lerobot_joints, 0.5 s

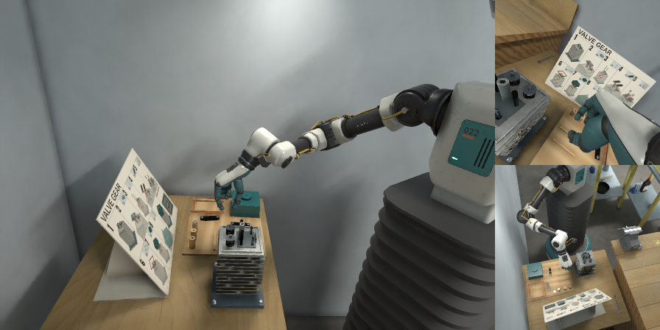R joints -8 57 114 36 -64 49, 436 -440 175, 3 13 -99, 92 -38 -2, 11, tips 15 28 124, 15 66 125, 7 44 75, -10 40 66, -22 39 60. Torso joints 401. Base. Camera 855 230 698, -52 -73 -43, -83 55 8
{"j1.pos": -8.1, "j2.pos": 57.0, "j3.pos": 113.6, "j4.pos": 35.5, "j5.pos": -63.8, "j6.pos": 48.8, "grip.pos": 12, "thumb_x.pos": 14.9, "thumb_y.pos": 28.3, "thumb_z.pos": 124.1, "index_x.pos": 15.2, "index_y.pos": 65.5, "index_z.pos": 125.3, "middle_x.pos": 6.7, "middle_y.pos": 43.9, "middle_z.pos": 74.6, "ring_x.pos": -10.1, "ring_y.pos": 40.4, "ring_z.pos": 66.1, "little_x.pos": -21.7, "little_y.pos": 38.6, "little_z.pos": 59.8, "t1.pos": 400.9, "forward.pos": 0.0, "left.pos": 0.0, "turn_left.pos": 0.0}

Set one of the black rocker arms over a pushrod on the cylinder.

{"j1.pos": -5.7, "j2.pos": 49.4, "j3.pos": 107.4, "j4.pos": 23.1, "j5.pos": -71.1, "j6.pos": 63.2, "grip.pos": 12, "thumb_x.pos": 15.0, "thumb_y.pos": 28.1, "thumb_z.pos": 124.1, "index_x.pos": 15.0, "index_y.pos": 65.8, "index_z.pos": 125.3, "middle_x.pos": 6.6, "middle_y.pos": 43.4, "middle_z.pos": 74.1, "ring_x.pos": -10.2, "ring_y.pos": 40.2, "ring_z.pos": 65.3, "little_x.pos": -21.4, "little_y.pos": 38.6, "little_z.pos": 59.8, "t1.pos": 400.9, "forward.pos": 0.0, "left.pos": 0.2, "turn_left.pos": 0.0}
